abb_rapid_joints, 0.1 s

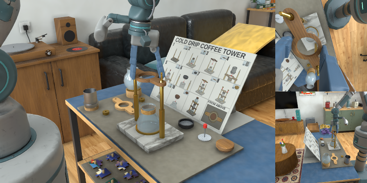R joints -12 22 115 8 48 -50, 467 119 232, -11 8 -99, -83 54 14, 76. Torso joints 202. Base. Camera 44 -644 542, 45 80 -39, 86 -50 -4
MoveAbsJ [-12.2,22.4,115.0,7.6,48.2,-50.2], vmax, fine, tool0;
g_MoveTo 75.7;
Set_torso [201.8];
Set_base [0.0,0.0,0.0];

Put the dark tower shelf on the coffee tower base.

MoveAbsJ [-12.3,24.6,115.9,7.7,45.2,-50.5], vmax, fine, tool0;
g_MoveTo 65.4;
Set_base [0.1,0.2,0.0];
